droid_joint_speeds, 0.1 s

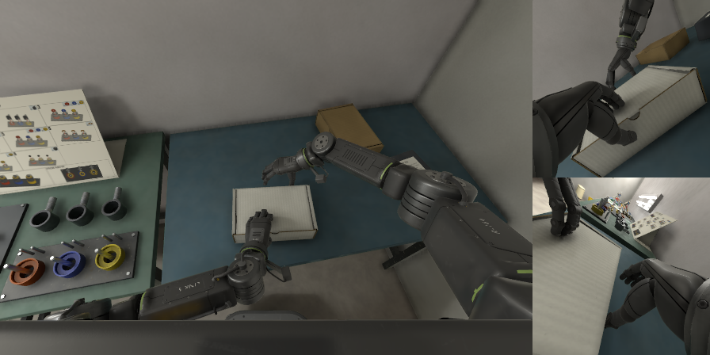R joints 55 21 -82 52 121 -51 -80, 531 -39 61, -9 20 -98, 9 98 19, 70, tips 13 -2 105, 18 81 105, 3 81 105, -10 81 102, -23 82 89. L joints 9 25 -73 112 -41 -67 86, 370 -8 73, 37 -19 -91, -92 3 -38, 49, tips 12 -9 105, 18 -70 106, 4 -72 105, -10 -71 103, -23 -67 92. Torso joints 846. Base. Head 0 56. Camera 123 0 704, 56 0 -83, 0 -100 0

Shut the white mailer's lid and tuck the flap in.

[0.08, 0.02, 0.02, 0.00, 0.00, -0.08, 0.05, 0.13, 0.000, 0.000, 0.000, 0.000, 0.000, 0.000, 0.000, 0.000, 0.000, 0.000, 0.000, 0.000, 0.000, 0.000, 0.000, 0.02, 0.01, 0.02, 0.14, 0.08, -0.10, -0.12, 0.41, 0.000, 0.000, 0.000, 0.000, 0.000, 0.000, 0.002, 0.011, 0.008, 0.001, 0.009, 0.004, 0.000, 0.000, 0.000, 0.000, 0.000, 0.000, 0.00, 0.00, 0.00]
